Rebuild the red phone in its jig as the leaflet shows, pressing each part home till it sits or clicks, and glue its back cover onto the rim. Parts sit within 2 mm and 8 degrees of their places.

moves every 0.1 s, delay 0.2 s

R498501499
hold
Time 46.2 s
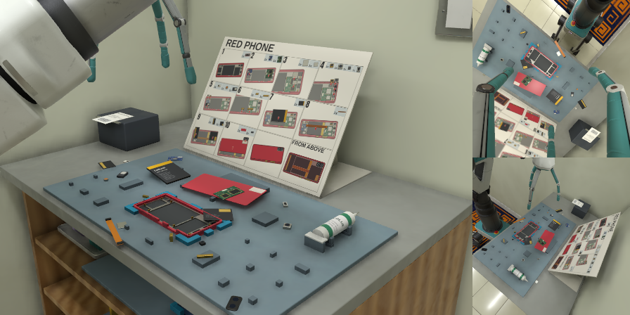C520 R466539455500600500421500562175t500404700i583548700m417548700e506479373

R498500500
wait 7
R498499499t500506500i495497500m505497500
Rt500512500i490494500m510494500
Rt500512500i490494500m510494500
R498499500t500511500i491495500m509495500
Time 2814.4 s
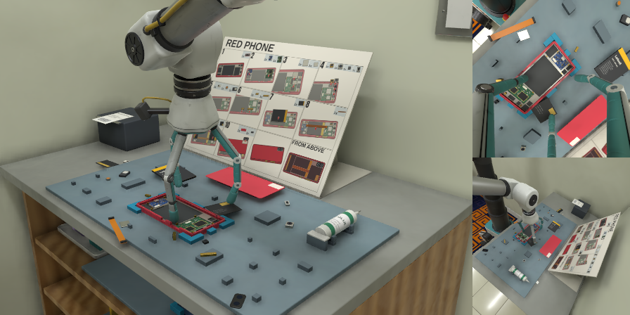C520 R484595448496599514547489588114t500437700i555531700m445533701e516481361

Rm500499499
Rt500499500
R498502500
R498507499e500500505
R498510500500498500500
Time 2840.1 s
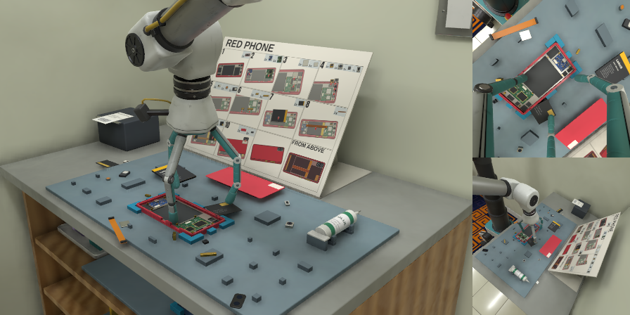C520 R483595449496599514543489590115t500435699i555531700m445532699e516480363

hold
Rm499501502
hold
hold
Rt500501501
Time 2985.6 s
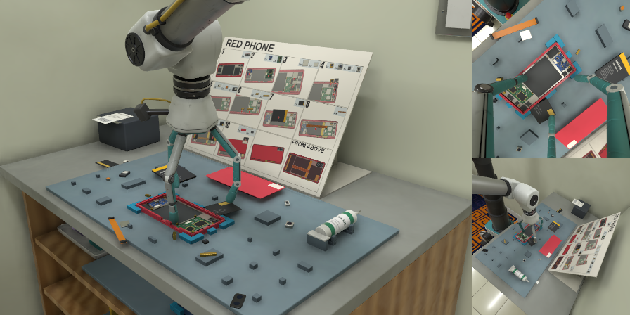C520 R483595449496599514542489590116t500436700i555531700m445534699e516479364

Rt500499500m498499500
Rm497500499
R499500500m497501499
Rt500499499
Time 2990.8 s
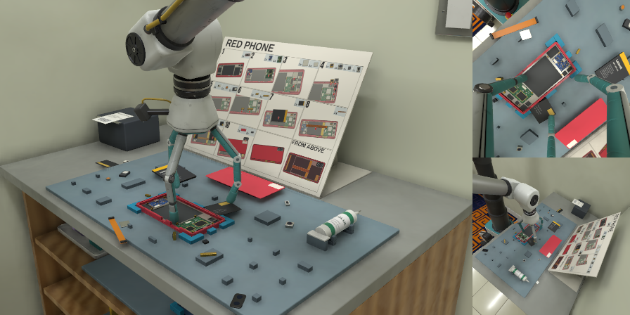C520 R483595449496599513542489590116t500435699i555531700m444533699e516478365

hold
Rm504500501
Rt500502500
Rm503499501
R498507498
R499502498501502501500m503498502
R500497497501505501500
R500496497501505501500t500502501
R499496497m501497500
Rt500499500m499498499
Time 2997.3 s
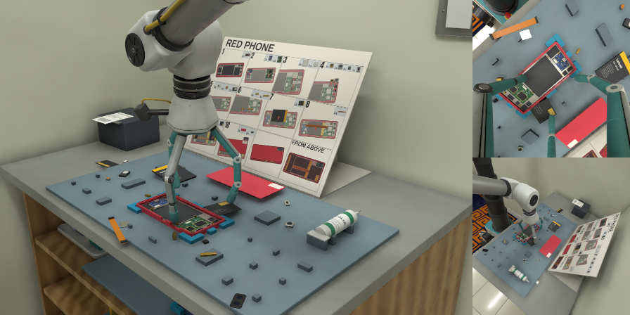C520 R483595449496599514543489590116t500435699i555531700m445534699e516479364

R498507499
R499502498501502501500m504500502
R500497498501505501500m504499502e501497497
R500496498t500503500m503498501
R499496498m501497500
Rt500499500m497497500
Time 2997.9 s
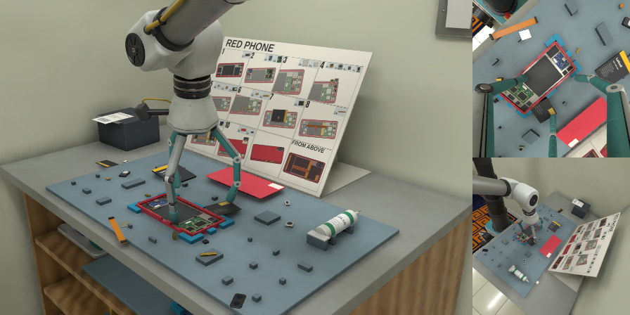C520 R484595448497599514544489589114t500436700i555531700m448536700e516479363

Rt500498500m496498499
Rm496499499
hold
R498503500
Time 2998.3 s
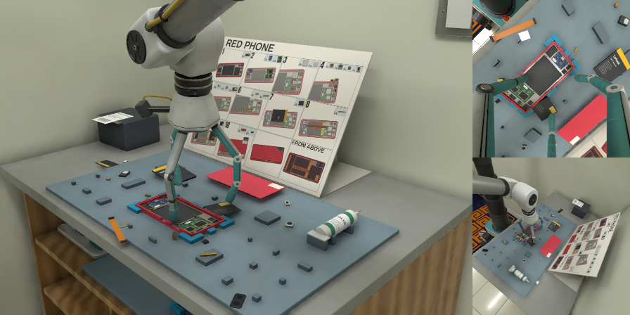C520 R484594448496599515547489588113t500437700i555531700m447532700e516478362

R498508500
R497511500500498500500
R496510501500495500500
R496508501500494500500m500501500
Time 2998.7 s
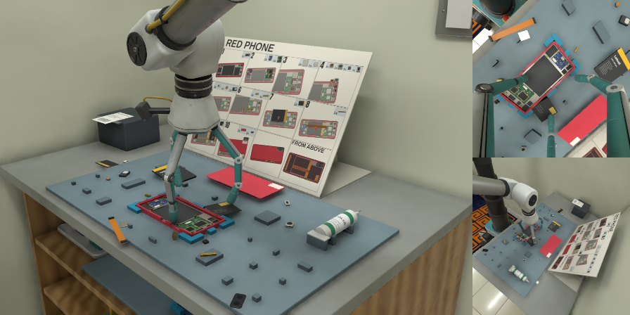C520 R484595448496599515546489588114t500436700i555531700m445532700e516478363

Rt500499500
hold
Rm504502501
Rm504503501
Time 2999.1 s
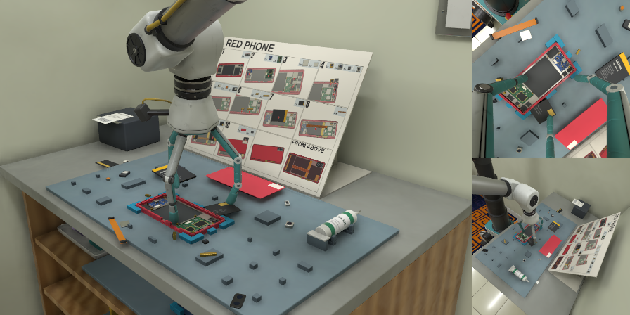C520 R483596449496599514542489590116t500436699i555531700m442530699e516478364

Rm505504502
hold
Rm505504502
Rm506505502
hold
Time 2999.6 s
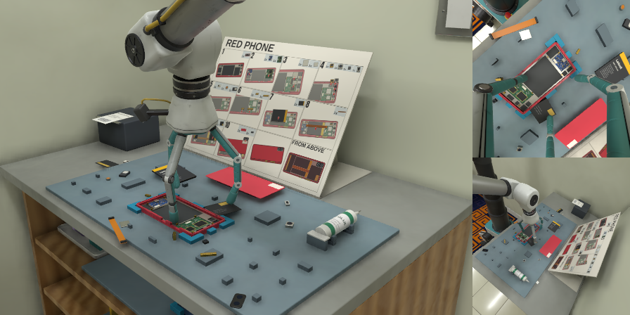C520 R483595449496599514542489590116t500436699i555531700m442530699e516478364

hold
Rm507506501
hold
hold
Rt500501500
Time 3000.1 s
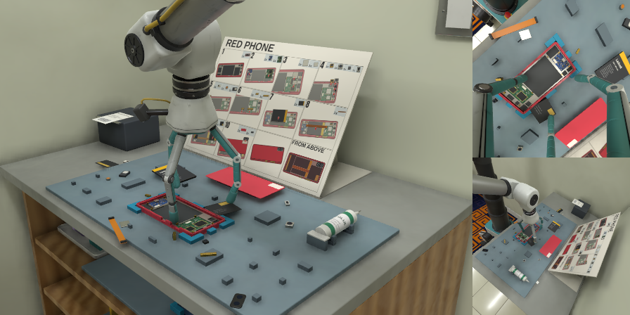C520 R483595449497599514543489590116t500435699i555531700m444533699e516478364

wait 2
Rt500501501m504501501
R499504498501500502500m503500501
R500499497501504501500m503499501
R500496497501505501500m502498501
Rm500497501
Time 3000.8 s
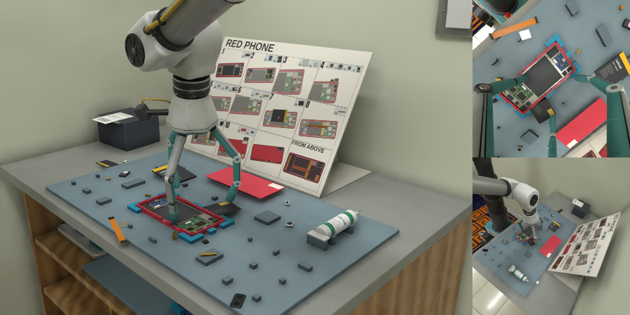C520 R483595449496599514543489590115t500436700i555531700m447536699e516478364

Rm499497501
R499498499m497498500
R499499500m497499499
hold
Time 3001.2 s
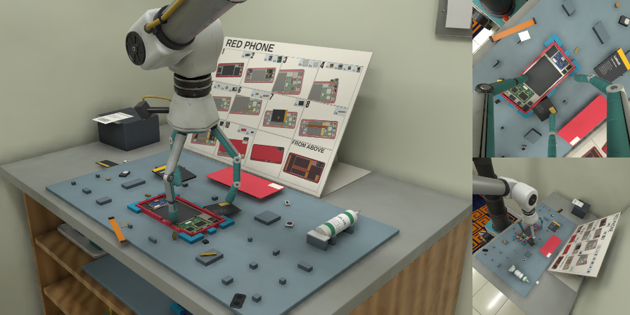C520 R484594448496599515546489588113t500436700i555531700m447533701e516478362

R498501500
R498505500
R498510500
R497511500500497500500
R496508501499494501500
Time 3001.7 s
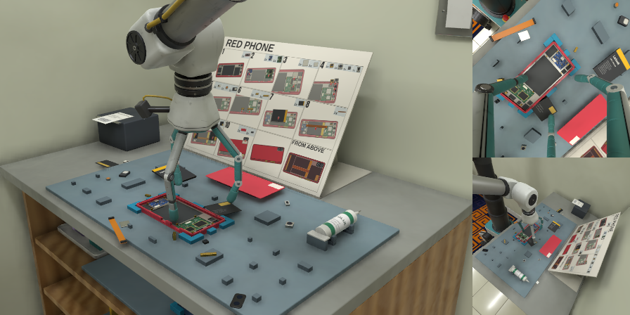C520 R484594448496599515546489588115t500436700i555531700m445532700e516478362

hold
Rt500499500
Rm504502501
R498507499m505503501
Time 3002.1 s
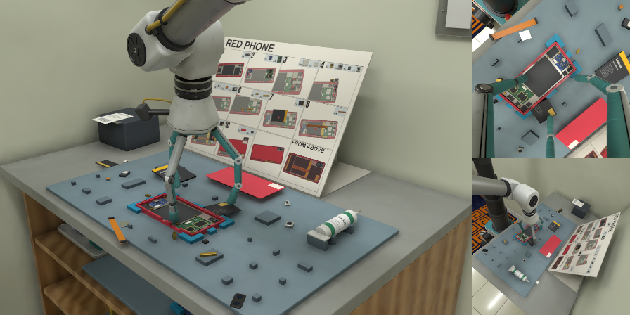C520 R483595449495599514543490590116t500437700i555531700m441530699e516479364

hold
Rt500499500m506504501
hold
Rm507504502
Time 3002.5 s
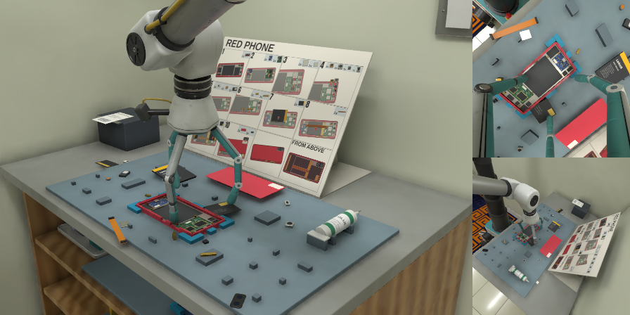C520 R483595449496599513543490590116t500436699i555531700m442530699e516479364

Rm507504502
hold
hold
hold
Rm506502501
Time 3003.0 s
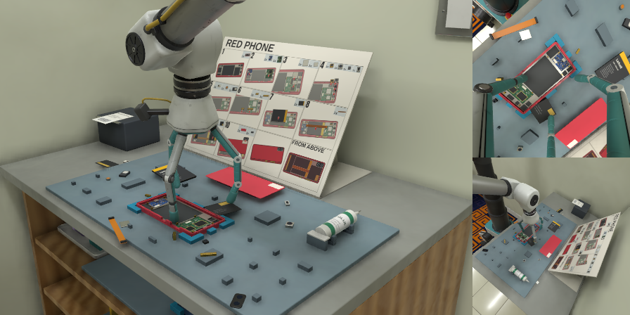C520 R483595449496599513543490590116t500436699i555531700m444533699e516479364

hold
Rm505501501
Rm504500502
Rm504499502
R498507498
R499502498501502501500m503498501e501498498
R500497497501505501500e502495495
R500496497m502497501
Rm500497500
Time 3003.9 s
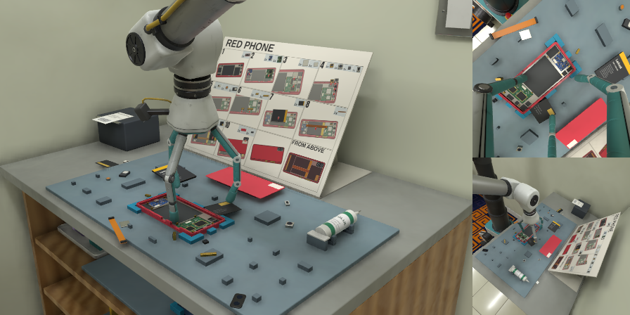C520 R483595449496599514543489590115t500436699i555531700m446535700e516479364

R498498498501501500500t500501500m498498499
Rm497500499
hold
hold
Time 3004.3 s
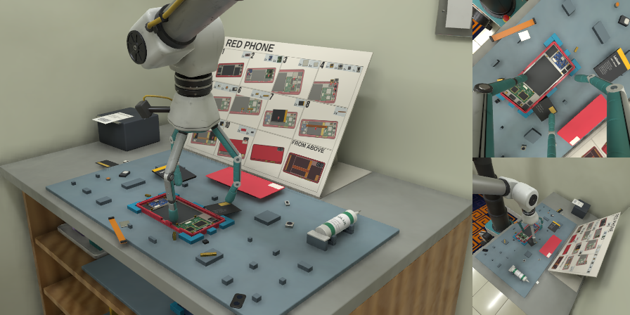C520 R484594448496599515546489588113t500435699i555531700m448531700e517477363

R498506499
R498510499500499500500
R497511500499496500500
R496508501499494501500
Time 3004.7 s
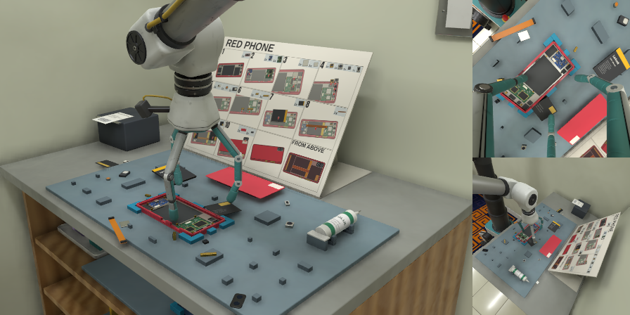C520 R484594448496599515547488588114t500436699i555531700m445532700e517478362

R496508501m500501500
hold
R498507500500498501500m503503501
hold
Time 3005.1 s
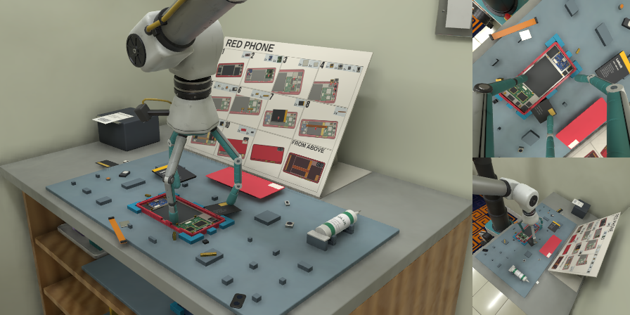C520 R483596448496599514543489590116t500436699i555531700m442530699e516478364

Rm504504502
Rm505504502
Rm505504502
Rt500500501m505504502
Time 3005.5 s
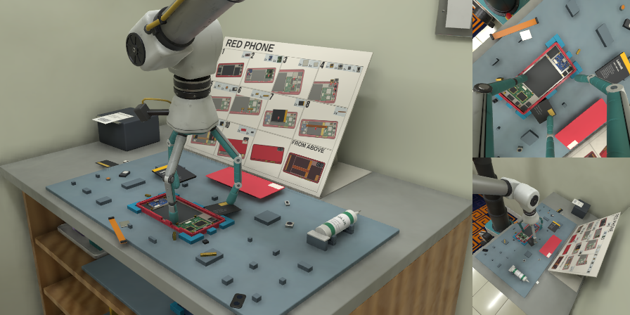C520 R483595449496599513542490590116t500436699i555531700m442531699e516478365

Rm505503501
Rt500501501m505503501
Rm505502501
hold
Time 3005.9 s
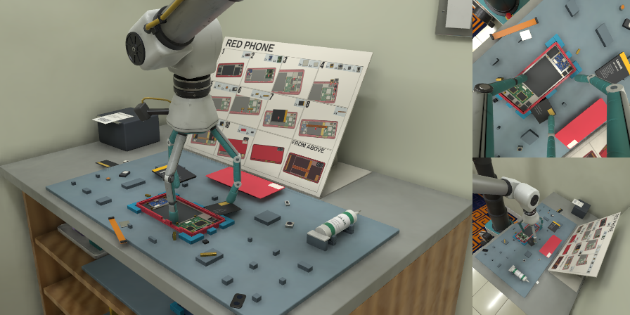C520 R483595449496599513542490590116t500435700i555531700m444533699e516478365

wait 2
Rm504500501
Rt500502500
Rm504499501
R498507498m504498502
R499502498501502501500
R500497497502505501500
R500496497m503497501
Rm501496500
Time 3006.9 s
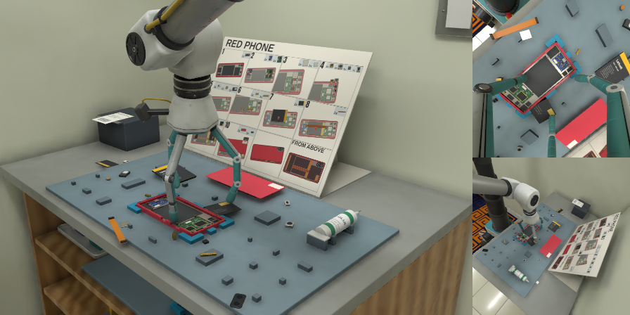C520 R483595449496599513543490590116t500436699i555531700m445534700e516478365

Rt500499500m499497500
Rm497500499
hold
hold
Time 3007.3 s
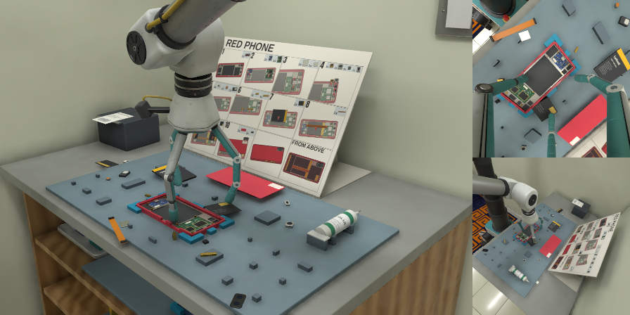C520 R484594448496599515546489588112t500437700i555531700m448531701e517478362

R498505500
R498509500
R497510500499497500500m499500500
R497508501499495500500
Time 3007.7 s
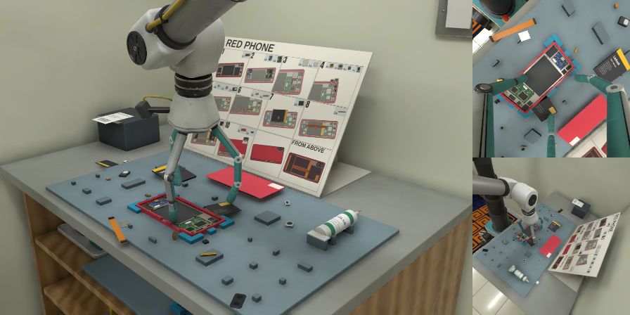C520 R484595448496599515546489588114t500436700i555531700m445532700e516478362

hold
R498507500500497501500m501502500
hold
Rm503504501
